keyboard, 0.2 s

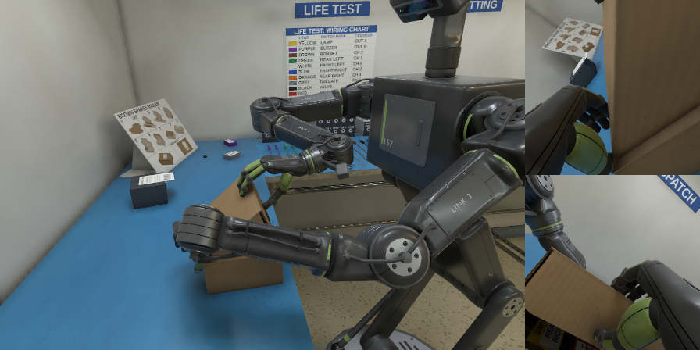R -28 312 632, -61 79 -10, -78 -62 -12, 49, tips 15 15 125, 21 79 126, 4 80 125, -12 80 122, -27 77 109. L -158 409 544, -25 94 21, 18 26 -95, 37, tips 15 -21 124, 21 -73 125, 4 -73 125, -13 -74 121, -27 -75 109. Base. Camera 1365, -2 38 93, 100 4 0

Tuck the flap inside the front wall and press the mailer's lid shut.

R> a2 f2 s1 k1 j5 x17 L> thumb 0 1 1
